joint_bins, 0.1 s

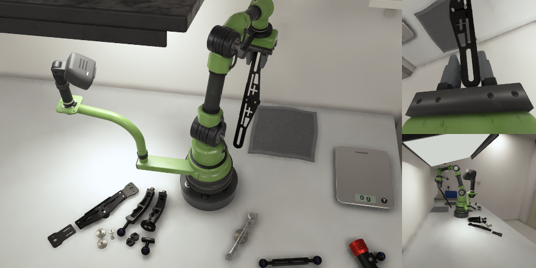R joints 22 11 94 -27 91 -35, 252 -107 318, -2 0 -100, 24 97 -1, 31. Camera -800 -127 1240, 63 12 -77, 16 -99 -2

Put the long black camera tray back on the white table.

114 127 130 129 127 150 1
